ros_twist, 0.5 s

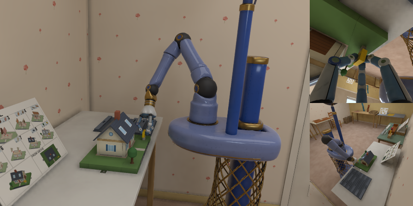R 353 14 47, 3 56 -83, -100 4 -1, 6, tips 0 -17 146, 7 5 143, -6 5 144. Base. Camera 161 1259 522, 12 -96 -24, -99 -13 5

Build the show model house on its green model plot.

twist: {linear: {x: 0.000, y: 0.000, z: 0.002}, angular: {x: 0.00, y: 0.00, z: 0.00}}
gripper: {position: 0.010}
thumb: {thumb_x: 0.000, thumb_y: -0.056, thumb_z: 0.031}
index: {index_x: 0.010, index_y: 0.033, index_z: 0.012}
middle: {middle_x: -0.019, middle_y: 0.040, middle_z: 0.023}
cmd_vel: {linear: {x: 0.000, y: 0.000}, angular: {z: 0.000}}
